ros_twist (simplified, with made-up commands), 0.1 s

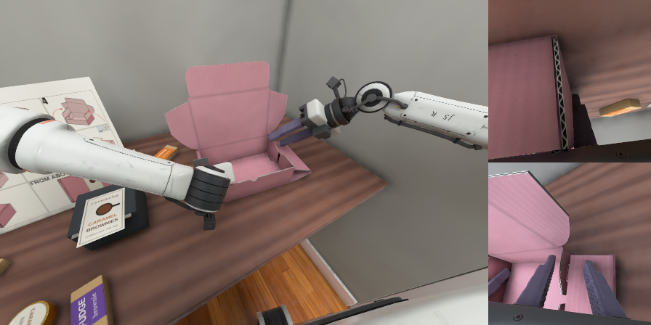R 559 -229 75, 49 56 -67, 9 -80 -59, 46. L 522 28 20, 78 10 -61, -12 99 1, 9. Base. Head -13 43. Camera 149 -19 387, 71 -16 -68, -22 -97 0

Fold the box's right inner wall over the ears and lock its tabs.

right_twist: {linear: {x: -0.008, y: 0.065, z: -0.024}, angular: {x: -0.30, y: -0.25, z: -0.14}}
right_gripper: {position: 0.042}
left_twist: {linear: {x: 0.000, y: 0.000, z: 0.000}, angular: {x: 0.00, y: 0.00, z: 0.00}}
left_gripper: {position: 0.000}
cmd_vel: {linear: {x: 0.000, y: 0.000}, angular: {z: 0.00}}
head: {pan: 0.00, tilt: 0.00}
